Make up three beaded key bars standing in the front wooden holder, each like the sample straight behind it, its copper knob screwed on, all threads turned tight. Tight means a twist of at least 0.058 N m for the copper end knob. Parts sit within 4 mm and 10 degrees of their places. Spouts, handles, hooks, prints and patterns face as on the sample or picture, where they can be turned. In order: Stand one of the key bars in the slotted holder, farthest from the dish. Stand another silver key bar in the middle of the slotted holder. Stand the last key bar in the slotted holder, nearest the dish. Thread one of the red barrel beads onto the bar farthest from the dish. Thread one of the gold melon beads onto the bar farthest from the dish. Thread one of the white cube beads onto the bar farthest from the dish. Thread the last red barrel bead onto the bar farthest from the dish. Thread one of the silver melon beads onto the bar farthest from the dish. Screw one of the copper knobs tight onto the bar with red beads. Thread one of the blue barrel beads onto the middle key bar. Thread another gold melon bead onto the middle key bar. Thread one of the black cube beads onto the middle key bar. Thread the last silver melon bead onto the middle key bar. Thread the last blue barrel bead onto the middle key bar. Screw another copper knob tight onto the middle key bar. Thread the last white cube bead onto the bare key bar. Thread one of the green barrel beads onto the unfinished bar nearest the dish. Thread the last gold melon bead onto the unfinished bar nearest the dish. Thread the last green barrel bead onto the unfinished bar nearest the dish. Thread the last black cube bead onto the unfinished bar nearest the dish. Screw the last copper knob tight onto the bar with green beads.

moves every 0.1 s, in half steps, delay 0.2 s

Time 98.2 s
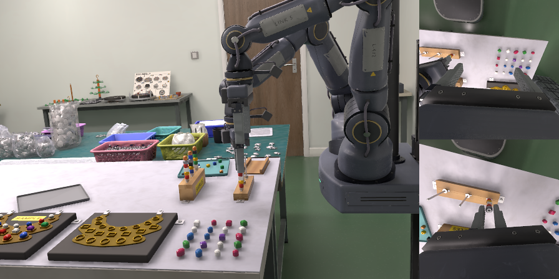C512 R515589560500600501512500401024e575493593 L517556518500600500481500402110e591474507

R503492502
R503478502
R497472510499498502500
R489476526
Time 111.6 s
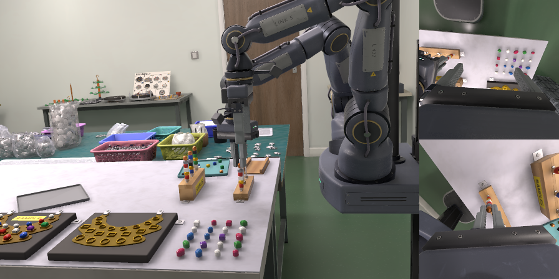C512 R515586560500600500416500554012e586498578 L517556518500600500481500402110e591474507

hold
R503498500500492500500
R503498500500454500500
R502498501500412500500e489488519
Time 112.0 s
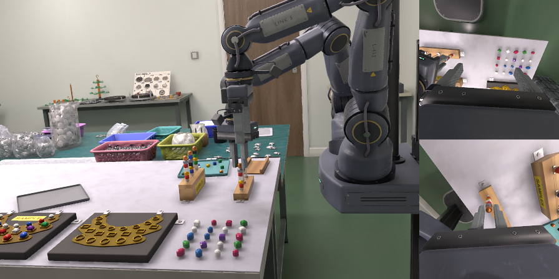C512 R515586560500600500416500554019e586498578 L517556518500600500481500402110e591474507

R502498501500390500500
R502498501500388500500
R502498501499388502500
R507498500498382499500
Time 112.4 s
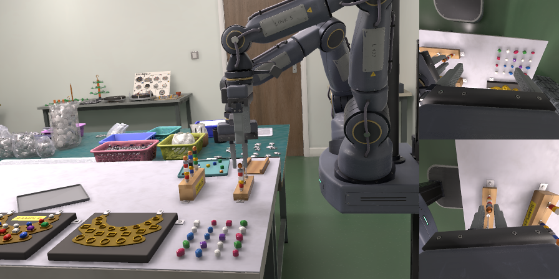C512 R515586560500600500400500494019e584496582 L517556518500600500481500402110e591474507

R514498498495376506500
R507496493489372515500
R501496498493376510500e495480534
R499498502496382505500
